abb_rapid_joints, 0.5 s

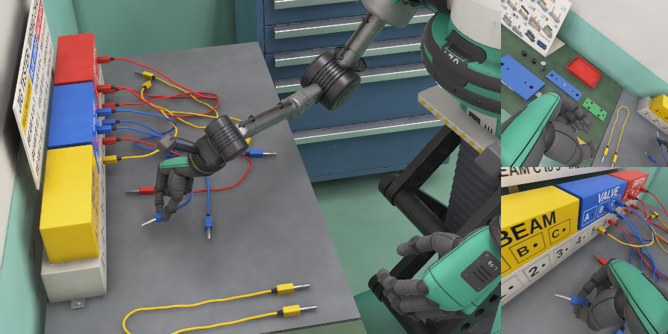R joints 30 13 -30 89 -14 -93 116, 581 -195 63, 43 16 -89, 13 -98 -11, 2, tips 15 33 124, 16 57 125, 6 45 63, -10 43 56, -22 42 51. L joints 53 112 -52 127 119 -35 63, 422 304 318, 14 -81 -57, -81 -42 40, 25, tips 15 -26 124, 21 -67 126, 4 -67 125, -12 -68 122, -27 -69 109. Torso joints 271. Base. Camera 804 769 939, -30 -72 -62, -91 41 -3
T_ROB_R: MoveAbsJ [30.4,13.5,-29.9,88.6,-14.0,-93.0,116.4], vmax, fine, tool0;
T_ROB_R: g_MoveTo 2.5;
T_ROB_R: Set_thumb [15.2,33.3,123.8];
T_ROB_R: Set_index [16.0,56.6,125.4];
T_ROB_R: Set_middle [6.2,44.9,63.3];
T_ROB_R: Set_ring [-10.0,42.9,55.9];
T_ROB_R: Set_little [-21.9,42.1,50.7];
T_ROB_L: MoveAbsJ [53.0,112.2,-52.0,126.8,118.6,-35.5,63.4], vmax, fine, tool0;
T_ROB_L: g_MoveTo 25.3;
T_ROB_L: Set_thumb [15.3,-26.4,124.3];
T_ROB_L: Set_index [21.0,-66.5,125.6];
T_ROB_L: Set_middle [4.1,-66.9,125.4];
T_ROB_L: Set_ring [-12.4,-67.6,121.6];
T_ROB_L: Set_little [-27.4,-69.4,109.4];
Set_torso [270.7];
Set_base [0.0,0.0,0.0];

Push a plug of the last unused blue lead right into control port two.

T_ROB_R: MoveAbsJ [46.1,1.7,-27.7,57.7,-18.3,-97.8,137.8], vmax, fine, tool0;
T_ROB_R: g_MoveTo 0.2;
T_ROB_R: Set_thumb [17.2,48.7,118.5];
T_ROB_R: Set_index [18.9,39.8,118.5];
T_ROB_R: Set_middle [6.2,44.8,63.1];
T_ROB_R: Set_ring [-10.1,43.1,55.8];
T_ROB_R: Set_little [-21.6,42.1,50.6];
T_ROB_L: MoveAbsJ [53.0,112.2,-52.0,126.8,118.6,-35.4,63.4], vmax, fine, tool0;
T_ROB_L: g_MoveTo 25.6;
T_ROB_L: Set_middle [4.1,-67.3,125.4];
T_ROB_L: Set_ring [-12.4,-67.5,121.7];
T_ROB_L: Set_little [-27.3,-69.8,109.4];
Set_torso [271.7];
Set_base [0.2,0.0,0.0];
